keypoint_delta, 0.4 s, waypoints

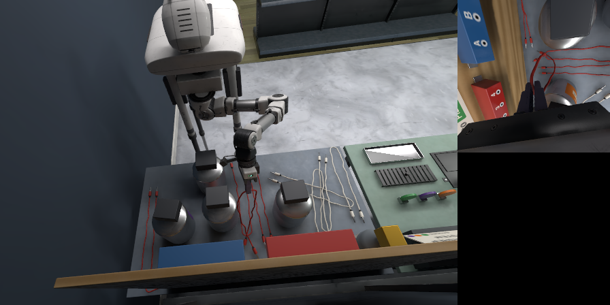R 6 797 330, 1 88 -47, -21 46 86, 5. Base. Camera 1910, -8 84 54, 100 9 0

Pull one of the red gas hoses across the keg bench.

R500349499506489486509488475 B500500500
